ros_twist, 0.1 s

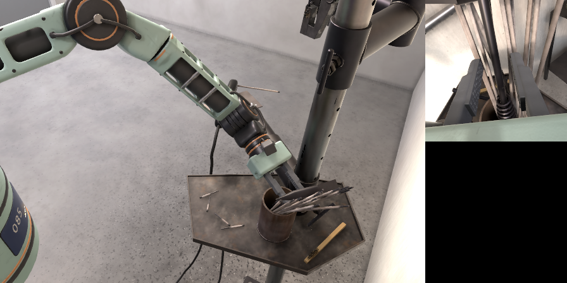R 763 -147 199, 31 -88 -36, -95 -28 -14, 32. Camera 458 -538 818, 20 69 -70, 96 -27 1

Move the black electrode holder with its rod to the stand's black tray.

twist: {linear: {x: -0.011, y: 0.029, z: 0.012}, angular: {x: 0.00, y: 0.00, z: 0.00}}
gripper: {position: 0.032}
